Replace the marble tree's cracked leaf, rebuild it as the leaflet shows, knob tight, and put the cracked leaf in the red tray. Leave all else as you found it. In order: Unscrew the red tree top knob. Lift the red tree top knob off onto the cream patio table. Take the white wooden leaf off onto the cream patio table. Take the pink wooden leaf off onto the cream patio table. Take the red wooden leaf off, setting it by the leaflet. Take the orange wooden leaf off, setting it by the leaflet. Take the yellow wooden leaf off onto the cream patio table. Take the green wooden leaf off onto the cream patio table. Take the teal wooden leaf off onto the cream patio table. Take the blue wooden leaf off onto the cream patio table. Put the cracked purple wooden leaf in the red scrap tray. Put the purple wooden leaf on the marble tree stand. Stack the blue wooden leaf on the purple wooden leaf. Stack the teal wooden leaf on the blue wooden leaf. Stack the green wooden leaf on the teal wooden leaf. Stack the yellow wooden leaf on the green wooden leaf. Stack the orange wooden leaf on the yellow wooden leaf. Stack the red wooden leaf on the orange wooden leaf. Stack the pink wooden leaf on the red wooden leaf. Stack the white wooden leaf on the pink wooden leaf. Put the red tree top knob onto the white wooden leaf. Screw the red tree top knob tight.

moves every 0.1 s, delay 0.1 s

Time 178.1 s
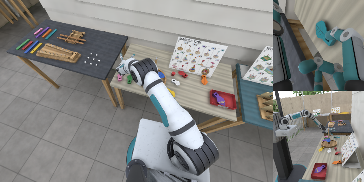C561 R476709440509559580438566458093t500393639i535488647m488483593r479530647l403468640e508600327

R502509506
hold
hold
hold
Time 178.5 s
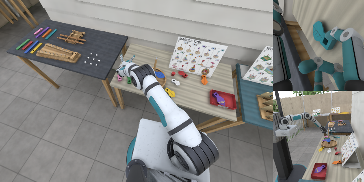C561 R476715443510557581436567461093t500393639i535488647m488483593r479530647l403468640e508608328

R502505505
R502512510
R503517512
R502517512
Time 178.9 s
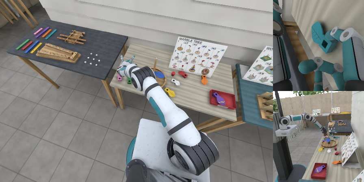C561 R477719446510558581437567461093t500393639i535488647m488483593r479530647l403468640e508613329

R502515509
R502512506
R502506503
hold
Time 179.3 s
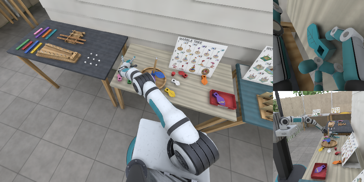C561 R477725450510558581437567461093t500393639i535488647m488483593r479530647l403468640e510625329

hold
hold
Ri492503501r505493501
R501498499
Ri491504500r506492500
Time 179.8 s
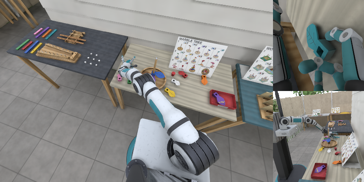C561 R477726451510558581437567461091t500393639i532489648m488483593r480527648l403468640e510626329

Ri491503499r505492499
hold
hold
Ri493503498r505495498
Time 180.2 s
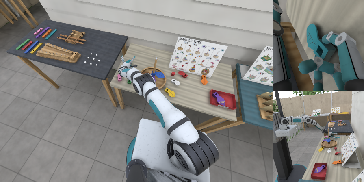C561 R477725451510558581437567461086t500393639i524491648m488483593r484520648l403468640e510626329

Ri490504496r507494496
Ri488506494r509492494
Ri487507493r510492494
Ri487508493r511492494
Ri487509493r512491493
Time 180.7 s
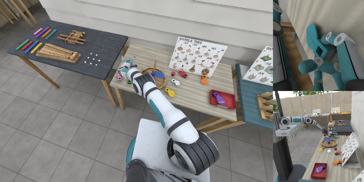C561 R477725451510558581437567461085t500393639i523491648m488483593r485519647l403468640e510626329

R501497498
R501489498
R501478498
R504466497500501500500
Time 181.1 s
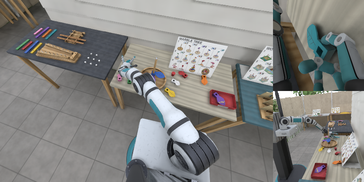C561 R477724450510558581436566461085t500393639i523492647m488483593r485520647l403468640e510624329

R508459494
R513453491500502500500
R518451487500502500500
R522451485500503500500
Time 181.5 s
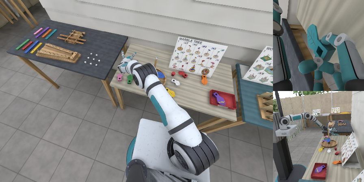C561 R480708449511557581436567462085t500393639i523492647m488483593r485520647l403468640e510605330

R525452483500503500500
R527453482500503500500
R528455482500503500500
R529456481499504500500
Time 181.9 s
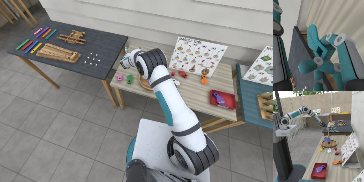C561 R490688442514557581434566464085t500393639i523492647m488483593r485520647l403468640e515581325

R530457480499504500500
R532458479500503500500
R533459478500503500500
R533460478500503499500
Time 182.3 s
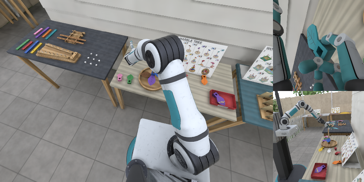C561 R503669434517557580432566467085t500393639i523492647m488483593r485520647l403468640e523562317

R534462478500504499500
R535464477500504500500
R537465476499503500500
R539468475499503500500
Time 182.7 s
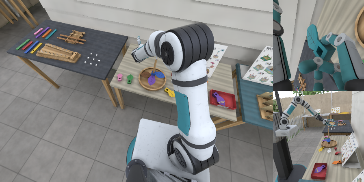C561 R517653425521557580431566471085t500393639i523492647m488483593r485520647l403468640e531547306

R539474474500503500500
R535488476
R530502480500502500500
R519512488
